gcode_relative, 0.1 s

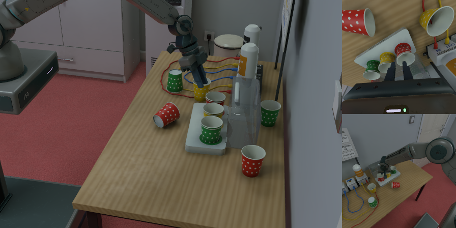R 754 134 152, 40 -6 -92, 39 91 11, 19. Base. Camera 857 -1207 856, -13 84 -53, 99 17 2

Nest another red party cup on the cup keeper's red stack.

G91 G1 X-4.3 Y1.7 Z0.2 A0.6 B2.1 C3.4 S22.0
